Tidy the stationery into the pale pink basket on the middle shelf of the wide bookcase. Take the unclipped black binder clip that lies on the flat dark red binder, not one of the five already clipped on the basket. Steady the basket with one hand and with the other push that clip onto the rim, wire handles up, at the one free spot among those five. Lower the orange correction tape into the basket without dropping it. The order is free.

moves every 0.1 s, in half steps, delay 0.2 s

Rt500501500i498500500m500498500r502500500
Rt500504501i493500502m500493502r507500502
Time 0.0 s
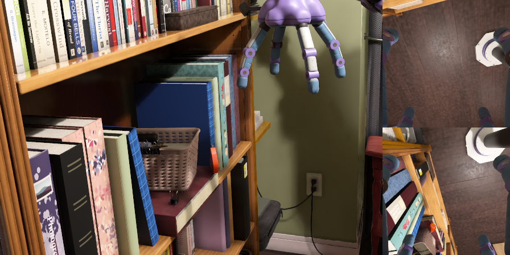C516 R577544647500600500518500402195t500391679i609500679m500609679r391500679 L551549511500600500482500598195t500610679i610500679m500390679r390500679

Rt500523507i485500505m500485505r513500504
Rt500524507i485500504m500485504r513500504
Rt500523505i485500503m500485503r510500502
Rt500512502i484500503m500484503r507500501
Rt500508500i484500502m500484502r505500500
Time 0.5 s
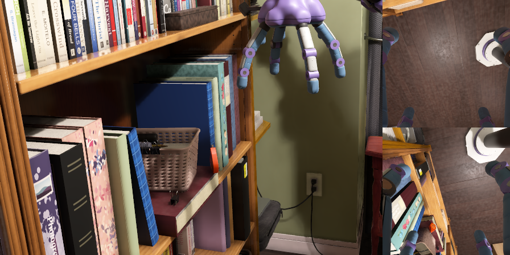C516 R577544647500600500518500402158t500415686i593500683m500593683r405500683 L551549511500600500482500598195t500610679i610500679m500390679r390500679

Rt500507500i484500502m500484502r505500500
Rt500507499i484500501m500484501r505500500
Rt500507499i484500500m500484500r505500500
Rt500508499i484500500m500484500r505500500
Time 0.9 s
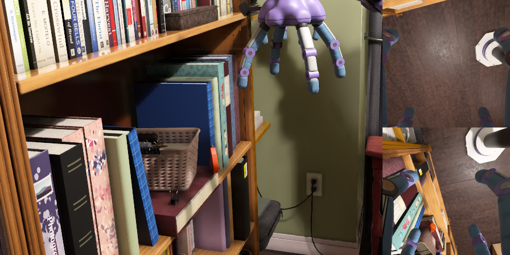C516 R577544647500600500518500402129t500425686i574500686m500574686r411500683 L551549511500600500482500598195t500610679i610500679m500390679r390500679

Rt500509498i485500499m500485499r505500500
Rt500509497i485500498m500485498r504500499
Rt500509497i485500498m500485498r504500499 Lt500499500i497500500m500503500
Rt500509496i485500497m500485497r504500499 Lt500496501i492500502m500508502
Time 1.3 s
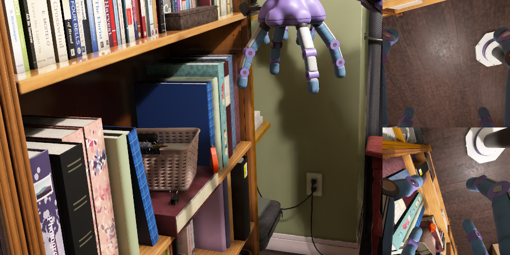C516 R577544647500600500518500402099t500437684i555500685m500555685r417500683 L551549511500600500482500598195t500610679i610500679m500390679r390500679

Rt500509496i485500496m500487497r504500499 Lt500477507i485500504m500515504
Rt500506497i485500496m500487497r505500499 Lt500477507i485500504m500515504
Ri486500495m500489498r505500499 Lt500476505i485500503m500515503
Ri486500495m500490498r505500499 Lt500476503i484500503m500516503
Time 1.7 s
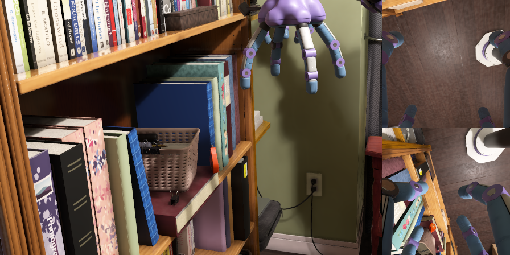C516 R577544647500600500518500402072t500447679i537500681m500539682r422500681 L551549511500600500482500598169t500592685i597500682m500403682r390500679

Ri486500494m500490498r504500499 Lt500476502i484500502m500516502
Ri487500493m500490497r504500498 Lt500476500i484500501m500516501
Ri487500493m500490497r504500498 Lt500479499i484500501m500516501
Ri487500492m500490497 Lt500484498i485500500m500515500
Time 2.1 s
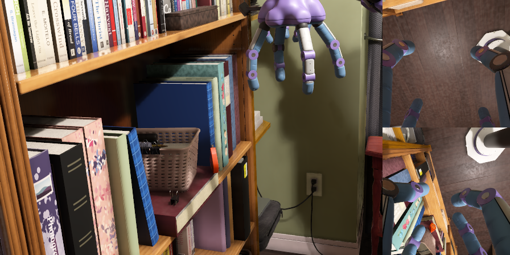C516 R577544647500600500518500402059t500448679i521500674m500527679r428500680 L551549511500600500482500598121t500562688i578500685m500422685r390500679

Ri488500492m500490497r501500500 Lt500488497i485500499m500515499
Ri488500491m500490496 Lt500491497i485500499m500515499
Ri489500491m500490496 Lt500492496i485500498m500515498
Ri489500491m500490496 Lt500491495i485500497m500515497
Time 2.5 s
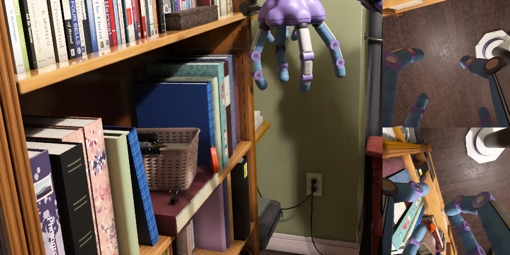C516 R577544647500600500518500402047t500448679i506500664m500515675r430500679 L551549511500600500482500598085t500544684i560500684m500440684r390500679

R494508491499494502500i490501491m500490496 L494504491496502502500i485500497m500515497
R484518480495486504500i490501490m500490495 L483512479490504508500i485500496m500515496
R472532462491478506500i491501490m500490494 L468524462484508513500t500499499i488500497m500512497
R463546444486472507500i491500489m500490494 L452532449480510520500
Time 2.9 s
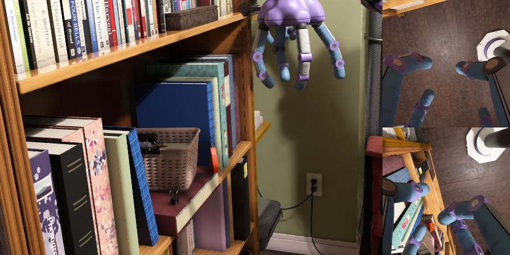C516 R575545645499600499523499403037t500448679i493500653m500505672r430500679 L549550509498600497483503598058t500535679i542500681m500458681r390500679

R460554433481468507500i492500489m500491495 L443534441475512524500
R460558426477468506500i492500489 L437536439473512526500
R459560425474468507500i493500489 L432538443473510526500
R461560424471470507500i493500489 L435540443473510526500
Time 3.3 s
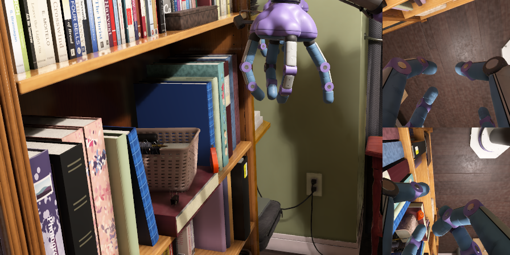C516 R567557632496599487544490411027t500448679i483500640m500495666r430500679 L537557497482597482490517598050t500535679i535500679m500465679r390500679

R461560429468472508500i494500488 L434540447472510527500
R462562434468474508500i494500488 L433540453471510526500
R466560439467476510500i496500491 L437542458471508526500
R470558444466478511500i498500493 L440540460472508527500
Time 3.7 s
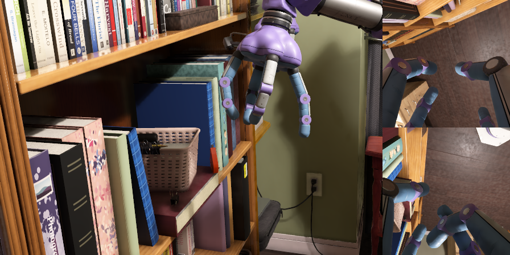C516 R559570617497594466563476426026t500448679i475500626m500493665r430500679 L523565486464587466492533594050t500535679i535500679m500465679r390500679

R473556454465480513500i500500495 L440540468472510527500
R474556459465482513500i501500496 L443536470472510525500
R478556464464484515500i501500496 L448534473472510525500
R482556469466486516500i501500496 L453532476473512526500
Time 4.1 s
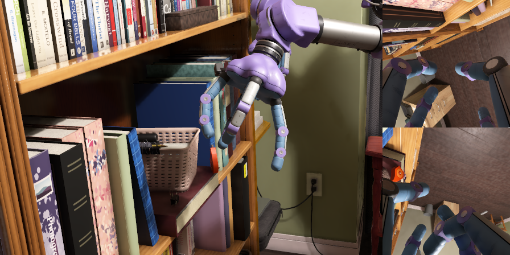C516 R553582607496583444576466444026t500448679i473500618m500493665r430500679 L510573478447571454490549587050t500535679i535500679m500465679r390500679

R485550476468490515500i501500497 L457534481473514526500
R488542482474492514500i500500498 L462530482473516526500
R493534486478494512500i500500499 L467530485475518524500
R495530489482496510500 L472530488477520523500
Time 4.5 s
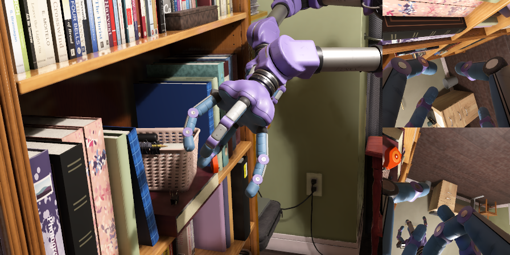C516 R550592601494568427584464459026t500448679i474500614m500493665r430500679 L500579474431551448487562578050t500535679i535500679m500465679r390500679

R496532492481498511500 L477524492478522522500
R496538492478498515500 L483522496480522520500
R494546494476498518500 L488520497481522518500
R492550497474500521500 L491518499483524518500
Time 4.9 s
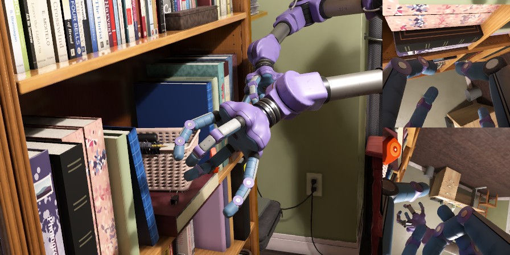C516 R548598599491556418588466467026t500448679i474500614m500493665r430500679 L494583472417531453488571569050t500535679i535500679m500465679r390500679

R493552500473504523500 L493516503485526516500
R491550503473508526500 L499514504483526515500
R487544508476510530500 L503508507483528515500
R485538512480514530500 L509508508484532513500
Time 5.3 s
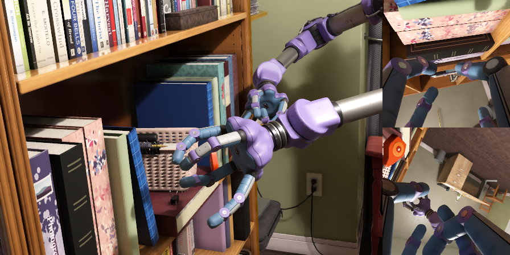C516 R546608598481536409593476471026t500448679i474500614m500493665r430500679 L493586473407516466491578562050t500535679i535500679m500465679r390500679

R482532512485520531500 L514504507486534510500
R482524512490526529500 L519502510487534508500
R482516512494528527500 L523496513487534508500
R486508510499532523500 L527496513487534506500
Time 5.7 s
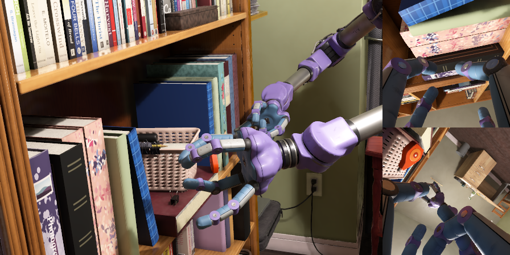C516 R542614601462520410591493460026t500448679i474500614m500493665r430500679 L495586476401505488498584555050t500535679i535500679m500465679r390500679

R489504505504532519500 L527494513489532502500
R495502504507524512500 L522494510490526501500
R496496502504516508500 L516494505493518500500
R496494502504514505500 L514498504496514499500
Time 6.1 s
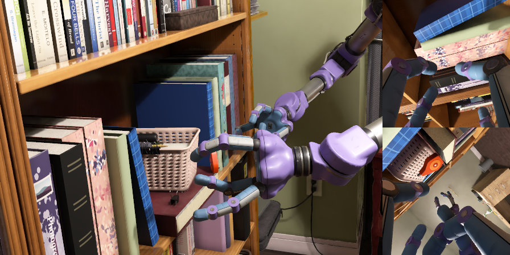C516 R539616603442515420582506442026t500448679i474500614m500493665r430500679 L500585480400502509506588547050t500535679i535500679m500465679r390500679

R497496501504512505500 L513496506497512501500
R497500501505512503500 L513496506496512499500
R496498499509516504500 L516494508494516498500
R497492498516522505500 L528490512492524497500
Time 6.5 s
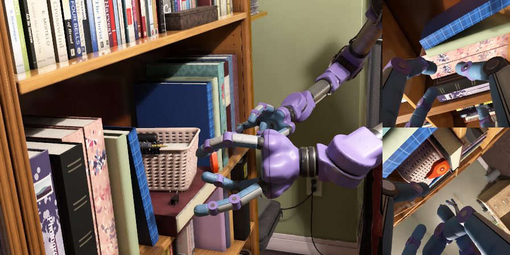C516 R538615604434515426575510435026t500448679i474500614m500493665r430500679 L503585481402503518511589544050t500535679i535500679m500465679r390500679

R494490498521528504500 L538488518491530496500
R491488496527528503500 L543484521487534494500
R488488492531526501500 L547484524487534491500
R485486483533522500500 L547480526487534491500
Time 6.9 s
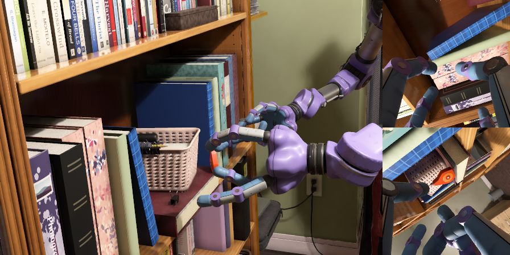C516 R536614604422522442562523425026t500448679i474500614m500493665r430500679 L510583485407507537521592534050t500535679i535500679m500465679r390500679

R479486474535516497500 L551478529485532490500
R474488464538512494500 L554478531484532487500
R469490456539508492500 L556476532484530487500
R466490449540504490500 L557474533484528487500
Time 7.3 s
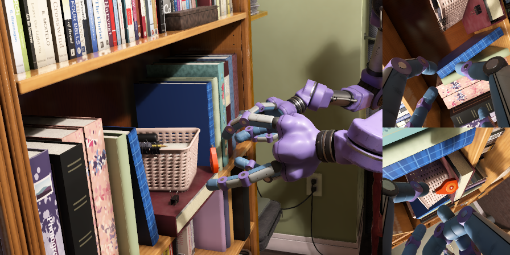C516 R531611599416537460553541426026t500448679i474500614m500493665r430500679 L520579491421518558534592518050t500535679i535500679m500465679r390500679

R463490451537502488500 L557474533483524486500
R464490460532500488500 L553476532483520489500
R469492470525502490500 L546480528486514493500
R474496481519502493500 L537486524489508495500
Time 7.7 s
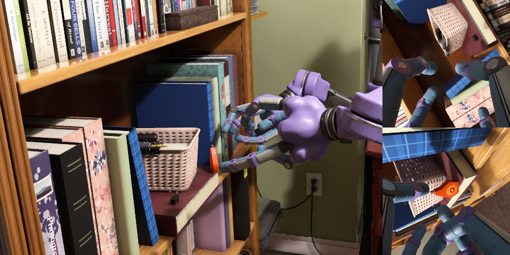C516 R524610590419552472557554438026t500448679i474500614m500493665r430500679 L531575496438531572545590499050t500535679i535500679m500465679r390500679

R482496491513502494500 L528490519491502496500
L519494515
R498500499
hold
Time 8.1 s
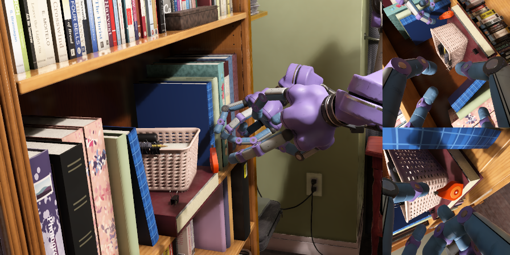C516 R520609587422558479558558443026t500448679i474500614m500493665r430500679 L536573499447537576548587491050t500535679i535500679m500465679r390500679

hold
R497502501501498498500
R491504499503494495500
R485510497504490491500
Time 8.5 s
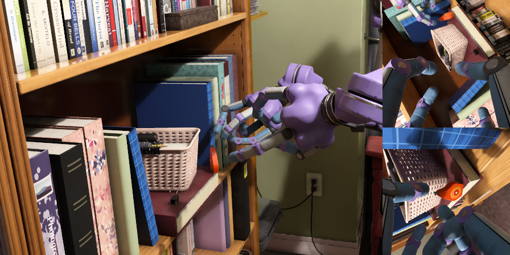C516 R520609587422559478559558443026t500448679i474500614m500493665r430500679 L536573499447537576548587491050t500535679i535500679m500465679r390500679

R479514498504484486500
R477522506507480483500
R475528512506480480500
R477530509505482482500
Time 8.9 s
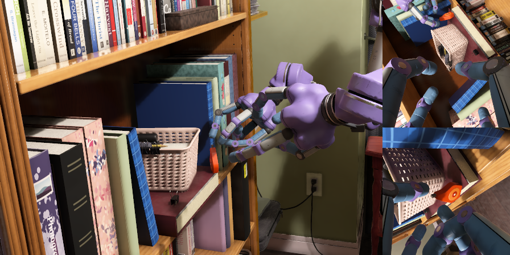C516 R516613587430566473569554452026t500448679i474500614m500493665r430500679 L536574499447537576548587491050t500535679i535500679m500465679r390500679

R481528500505484484500
R488524485505486489500
R493518471504488491500
R498512470503492492500
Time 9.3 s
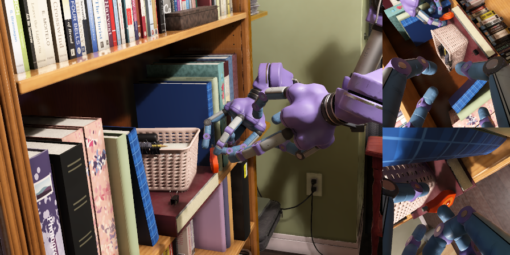C516 R513619587442575468580547463026t500448679i474500614m500493665r430500679 L536574499447537576548587491050t500535679i535500679m500465679r390500679

R499506476502494497500
R500502486
hold
hold
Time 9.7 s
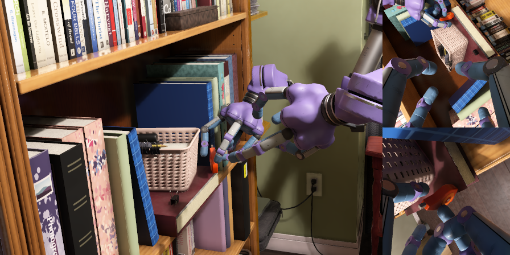C516 R512621582446577467583545468026t500448679i474500614m500493665r430500679 L536573499447537576548587491050t500535679i535500679m500465679r390500679

hold
Rt500502502m500497497
hold
hold
Rt500502502m500498498
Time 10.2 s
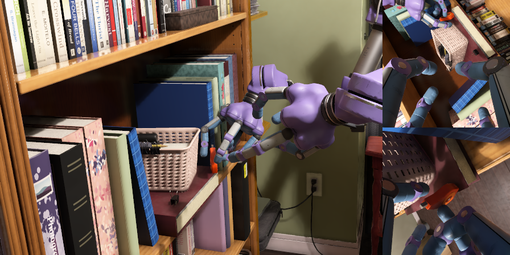C516 R512621582446577467583545468024t500449680i474500614m500492664r430500679 L536573499447537576548587491050t500535679i535500679m500465679r390500679

Rt500503501
Rt500504501m500499498
Rt500506500
Rt500506500
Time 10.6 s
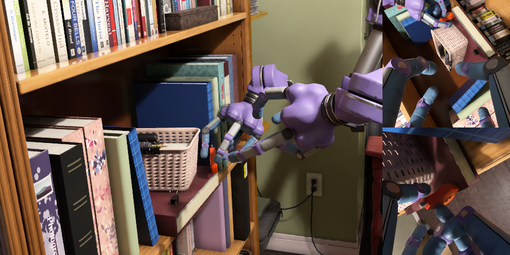C516 R512621582446577467583545468019t500452682i474500614m500490661r430500679 L536573499447537576548587491050t500535679i535500679m500465679r390500679

Rt500506499m500499498
Rt500507499
Rt500508498
Rt500508498
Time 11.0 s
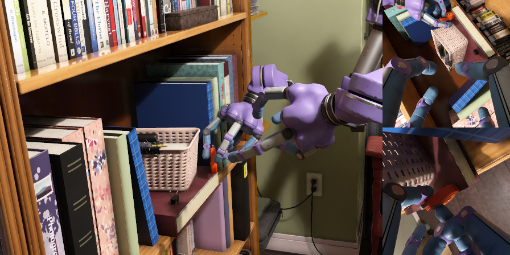C516 R512621582446577467583545468011t500459681i474500614m500489659r430500679 L536573499447537576548587491050t500535679i535500679m500465679r390500679

R500500500t500508497m500497497
R500494500500504500500t500508497m501496496
R503484499500510500500t500508497
R503466495500518500500m501496496
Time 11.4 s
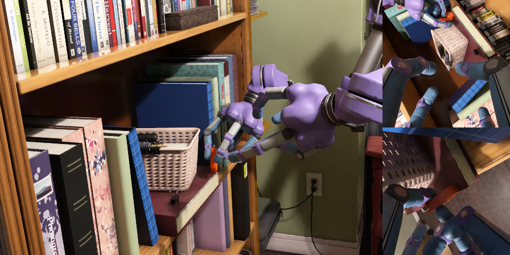C516 R512621582446577467583545468007t500463680i474500614m500490660r430500679 L536573499447537576548587491050t500535679i535500679m500465679r390500679

R503448492500526500500t500508497
R502436489500532500500
R499428487502536501500
R493424488502538501500
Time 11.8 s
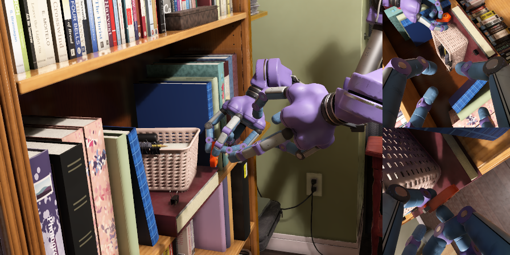C516 R513612581441577475577545455007t500464680i474500614m500491660r430500679 L536573499447537576548587491050t500535679i535500679m500465679r390500679

R487424487502538501500
R483430486503538499500
R477434485503538499500
R467444488502538501500
